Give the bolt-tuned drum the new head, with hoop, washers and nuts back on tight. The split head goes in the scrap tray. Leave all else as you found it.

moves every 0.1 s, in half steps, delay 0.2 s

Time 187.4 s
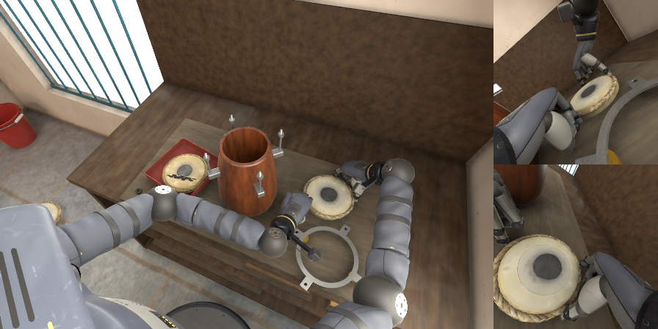C553 R575690368498600498455501589061t513495624i514599625m506543574r490540566l479539559e561648277 L541691350528585544454552428000t521456580i518457623m506456575r490460566l477462559e439658340

R496472499t504501500 L502470502i498492503
R496462497t505501501 L502462502i498491503
R496458497 L502458502i498491503
R496464499t506501501i503497501 L502460502i498491503
R496478499 L502474502i498490503
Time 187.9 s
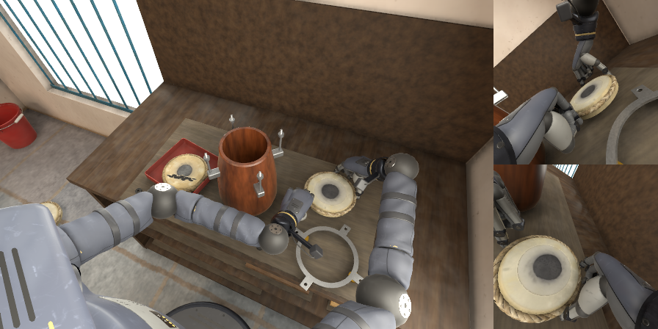C553 R575684368498600498455501589062t513495624i514600625m506543574r490540566l479539559e561646277 L541685351528585544453552428000t521456580i518458623m506456575r490460566l477462559e439656341

Rt504502501 Li497488504
R494498499t502507501i501494501m500500499r500500499 Li497487504
Rt501511502i501490502m500500497r500500497l500500497 Li497486504
Rt502513502i501488502l501500497 Le504492503
R494494499t503511502m500500497r500500497 L501492504i497486504
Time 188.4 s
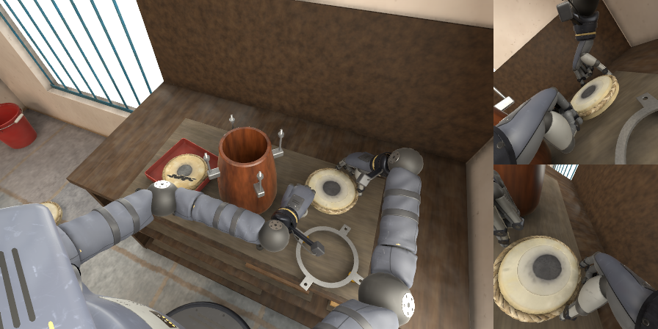C553 R575680368498600498455501589061t512495624i513598625m506544574r490540565l479539559e562644277 L541680350528586544453552428000t521456580i518456623m506456575r490460566l477462559e440655341

R496484499t505509502i503490503m500500497r500500497l501501498e502484498 L501480504i497483505e502480502
R496470499i503491502m500500497l501500498e500468498 L501468504e502468498
R494458499t505508501m500500497r500500497l500500498e500458498 L502456502i497488504e502456498
R492450497t503510501i503488502m500500497r500500497l500500498e500458500 L502448502i497484504e502454500
R492450497t503511502m500500497l500500498e500458498 L504446503i498489503e502454500
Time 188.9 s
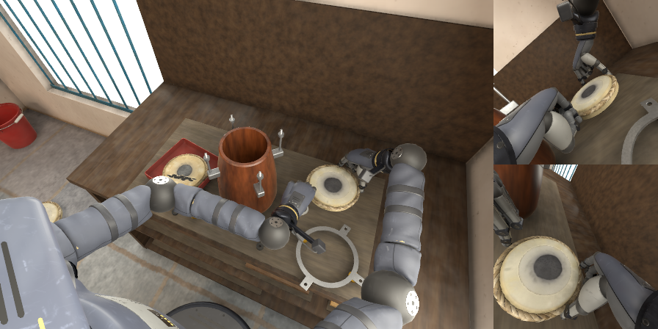C553 R576675368498600498455501589060t512496625i512599625m506544569r490540561l479540555e562641277 L541676351528586544453552428000t521456580i517453623m506456575r490460566l477462559e440650342

R494452499t503510502m500500497r500501498l500501498e500456498 L503450505e502454500
R494456499t504507502i503493502m500500497r500501498l500501498e500458500 L501454504i497485504e502456500
R494460499m500501498e500462500 L501458504i498491503e502458498
R494462499r499501499l500501499e500462498 L502458502i497487504e502460498
R494464499t505509501i504489502r499502499e500462498 L504460503i499494502e502460498
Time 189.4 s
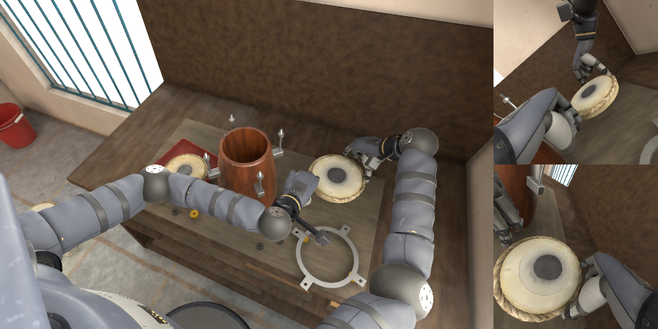C553 R575662368498600498455501589060t511496625i511598625m506544564r490541557l478541552e563629277 L541663350528586544453552428000t521456580i517453623m506456575r490460566l477462559e440638342

R494460497t505510502i504488503m500501499e500462498 L504460503i498490503e502460498
R494458497e500462498 L501458504i499496502e502458498
R494460499i503490502e500462498 L502458502i498491503e500458498
R494462499e500462500 L502460502i499496502e502458498
R494462499e500462500 L502460502e502460498
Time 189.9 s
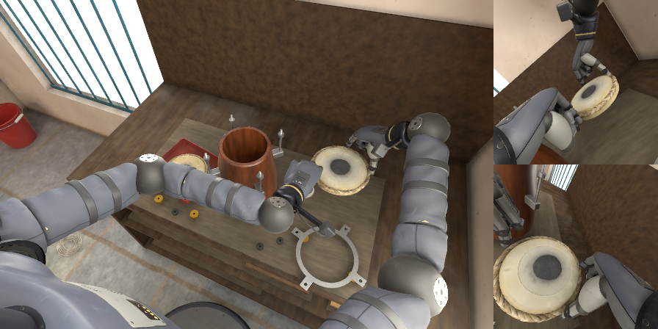C553 R575651368498600498455501589060t512497625i513598626m506545563r490542556l478542551e563618277 L541652351528586544453552428000t521456580i518456623m506456575r490460566l477462559e440628342

R496462499t504511502e500462498 L502460502e500460498
R496460499e500462498 L502460502i499496502e500460498
R496462499e500462498 L502462502e500460498
R494470499e498466498 L502468502e500462498
R496482499e498476498 L500480502e500472498
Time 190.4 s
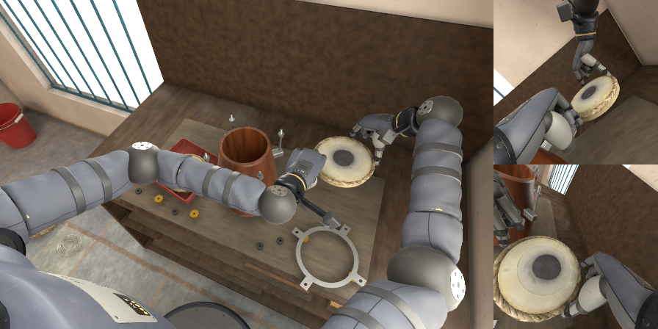C553 R575641368498600498455501589058t512498625i513596626m506545563r490543556l478542551e563607277 L541641351528585544453552428000t521456580i518459622m506456575r490460566l477462559e440617342

hold
R496500499i501491502 L502500502i499493502
hold
Li498492503
hold
